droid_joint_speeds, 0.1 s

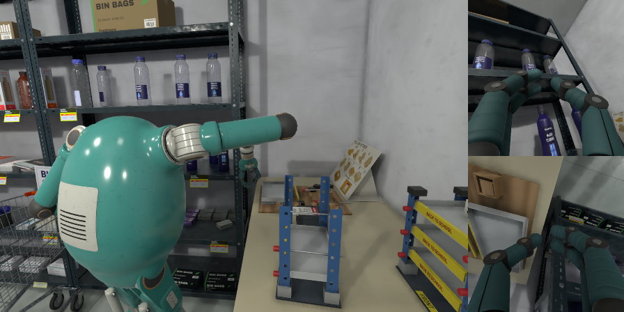R joints 88 69 -86 109 80 -65 -65, 494 -229 134, 24 4 -97, -59 80 -12, 12, tips 0 -14 144, 12 15 146, -12 14 146. L joints -18 33 -11 127 21 55 68, 289 249 320, 50 -26 83, -5 -96 -27, 12, tips 0 15 145, 12 -14 147, -12 -14 146. Torso joints 479. Base. Camera -616 -726 539, 87 45 -21, 46 -89 -3

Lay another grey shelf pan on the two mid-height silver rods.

[0.01, -0.53, -0.04, -0.74, -0.28, -0.09, 0.12, 1.00, 0.000, -0.018, 0.009, 0.000, 0.012, 0.004, 0.000, 0.011, 0.005, 0.00, 0.00, 0.00, 0.00, 0.00, 0.00, 0.00, 0.90, 0.000, 0.000, 0.000, 0.000, 0.000, 0.000, 0.000, 0.000, 0.000, 0.000, 0.000, 0.000, 0.00]
